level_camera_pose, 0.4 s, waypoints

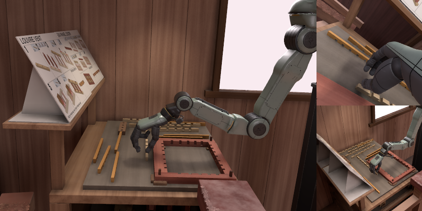R -39 517 1232, -16 99 0, -99 -16 -3, 20, tips 20 36 149, 31 76 150, 8 76 150, -13 48 79. Base. Camera 592, 1 26 97, 100 -5 0
R490629558484599500401484497020t500500500i500500500m500500500r500500500 B500500500

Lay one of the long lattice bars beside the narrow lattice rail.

R492627597501600500400501497021i500500501m500501500r500500499
